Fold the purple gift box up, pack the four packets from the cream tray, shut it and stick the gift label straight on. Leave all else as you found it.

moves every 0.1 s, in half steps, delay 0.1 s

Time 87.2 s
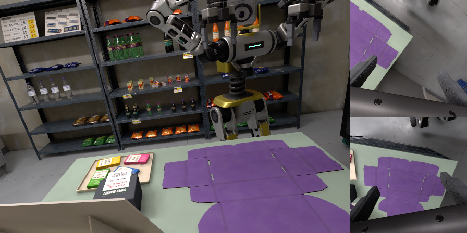C520 R542513460500600500593500538110e486473503 L615521454500600500593500538110e665478505

B500500486
B500500479
B500500472
B500500466
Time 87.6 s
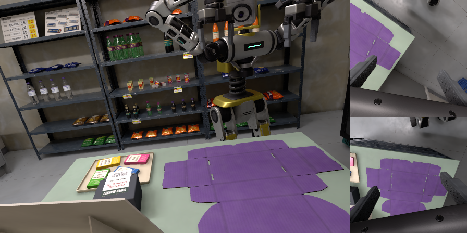C520 R538513461500600500594500534110e484473507 L611521453500600500594500534110e663478502

L497500500 B500500460
R498500501 B500500454
B500500448
B500500443
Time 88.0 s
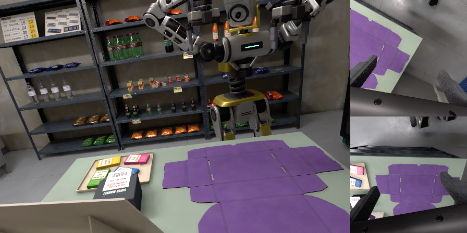C520 R528513468500600500598500522110e479473519 L599521450500600500597500523110e656478493

B500500439
B500500435
B500500430
R498498501 B500500427
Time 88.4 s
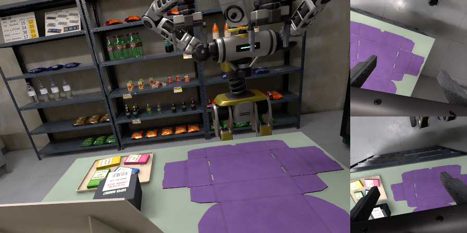C520 R513513480500600500600500504110e475473540 L580521450500600500600500504110e644478481

B500500424
B500500422
B500500419
L498498501 B500500418
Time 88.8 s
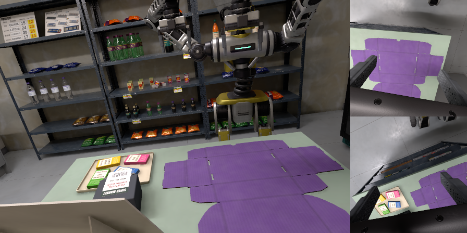C520 R499513499500600500598500480110e476473566 L557521454500600500598500481110e626478469

B500500417
B500500417
B500500417
B500500418
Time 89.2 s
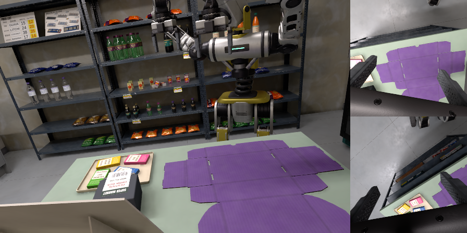C520 R488513523500600500590500456110e483473593 L533521464500600500590500456110e604478461

B500500420
B500500422
B500500424
B500500426
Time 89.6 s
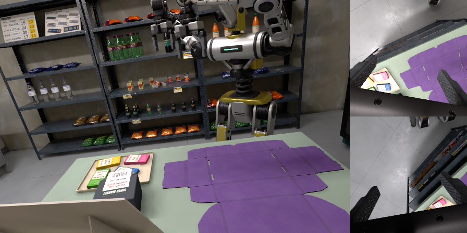C520 R485513547500600500576500435110e497473617 L513521480500600500576500436110e582478460

B500500430
B500500434
B500500439
L500500497 B500500443
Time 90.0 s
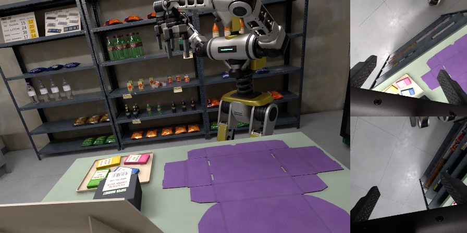C520 R486513569500600500560500420110e513473635 L500521497500600500561500420110e562478463

B500500448
B500500454
R499500498 B500500460
B500500466
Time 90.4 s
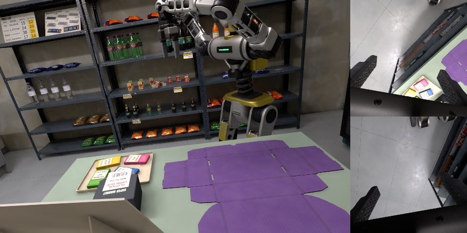C520 R491513585500600500547500412110e528473645 L492521511500600500547500412110e548478467

B500500472
R502500499 L502500499 B500500479
B500500485
R500500497 B500500492
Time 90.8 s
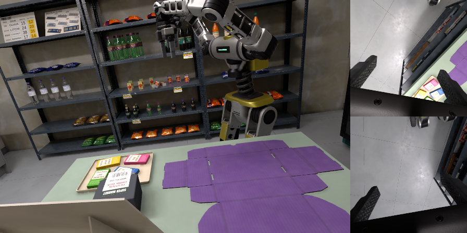C520 R494513593500600500539500408110e536473650 L489521520500600500539500408110e541478471

R499500498 B503500498
B513500500
B528500500
B542500499
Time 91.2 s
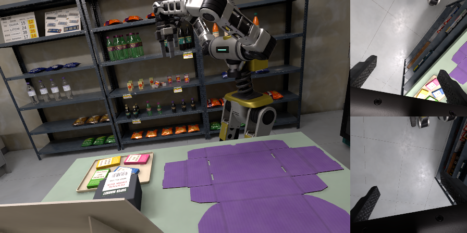C520 R493513594500600500537500407110e536473649 L488521521500600500538500407110e538478471

B552500499
B556500499
B555500499
B550500499
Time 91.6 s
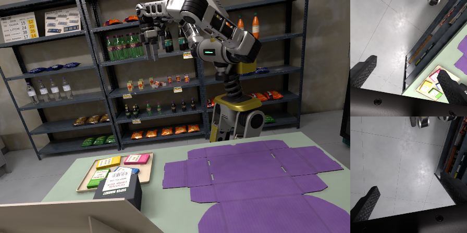C520 R473513586500600500537500407110e516473642 L467521513500600500537500407110e518478463

B541500500
B528500500
B512500500
B501500503
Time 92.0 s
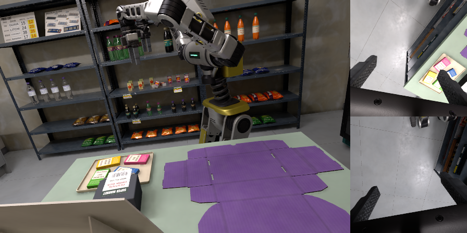C520 R455513579500600500537500407110e499473635 L449521505500600500537500407110e501478456

B498500510
B499500518
B500500526
L499502496 B501500534
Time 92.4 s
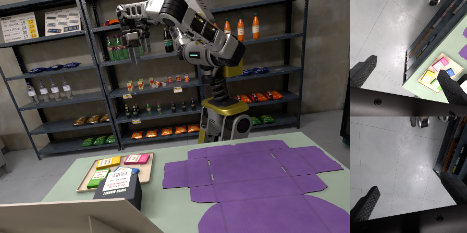C520 R455513577500600500540500408110e496473633 L451521503500600500540500408110e503478455

R502500499 B501500542
B500500549
B500500556
B500500561
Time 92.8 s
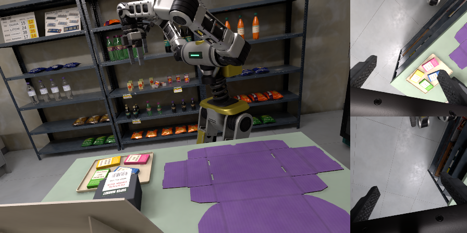C520 R450513564500600500551500414110e484473626 L455521491500600500551500414110e513478449

B500500566
R499500498 B500500571
B500500575
B500500577
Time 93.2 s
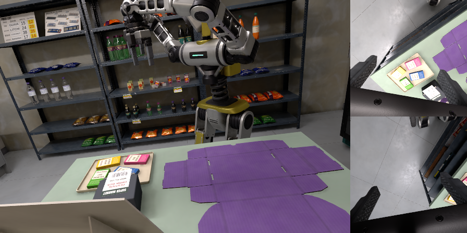C520 R446513544500600500567500426110e467473612 L466521474500600500567500426110e531478444

L502500499 B500500579
B500500581
B500500581
B500500581
